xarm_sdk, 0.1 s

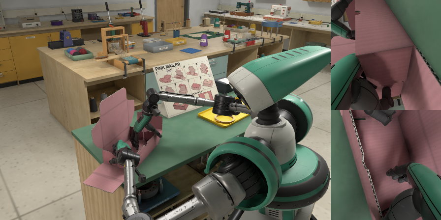R 587 -47 37, -22 -29 -93, 59 72 -36, 96, tips 14 -13 123, 21 107 124, 4 108 124, -12 108 121, -29 106 101. L 624 145 34, 81 12 -58, -20 98 -8, 0, tips 17 -38 107, 19 -51 108, 6 -45 63, -10 -43 56, -22 -42 50. Base. Camera -133 835 734, 52 -74 -43, -82 -58 0
right.set_servo_cartesian([587.4, -47.2, 37.2, -158.8, 0.9, 140.8])
right.set_gripper_position(850)
right.move_thumb(14.1, -12.7, 122.7)
right.move_index(21.0, 107.1, 123.7)
right.move_middle(4.2, 108.0, 123.6)
right.move_ring(-12.3, 108.3, 121.1)
right.move_little(-28.5, 105.7, 101.4)
left.set_servo_cartesian([624.3, 145.4, 34.2, -172.2, 54.5, -162.1])
left.set_gripper_position(0)
left.move_thumb(17.4, -37.6, 107.5)
left.move_index(19.3, -51.0, 107.8)
left.move_middle(6.2, -44.7, 62.9)
left.move_ring(-10.0, -43.3, 55.7)
left.move_little(-21.9, -41.8, 50.4)
base.move(0.0, 0.0, 0.0)

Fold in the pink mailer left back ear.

right.set_servo_cartesian([586.8, -49.3, 21.6, -155.5, 0.2, 139.9])
right.move_thumb(12.9, -12.0, 122.8)
right.move_index(21.1, 107.6, 123.1)
right.move_middle(1.5, 127.4, 119.3)
right.move_ring(-12.4, 108.1, 121.3)
right.move_little(-28.5, 105.8, 101.6)
left.set_servo_cartesian([622.3, 145.5, 29.5, -171.7, 61.7, -160.2])
left.set_gripper_position(5)
left.move_thumb(21.3, -54.7, 98.0)
left.move_index(24.3, -33.0, 89.2)
left.move_middle(6.2, -44.7, 63.1)
left.move_ring(-10.1, -43.5, 55.6)
left.move_little(-21.5, -41.8, 50.3)
base.move(-0.1, 0.0, 0.0)
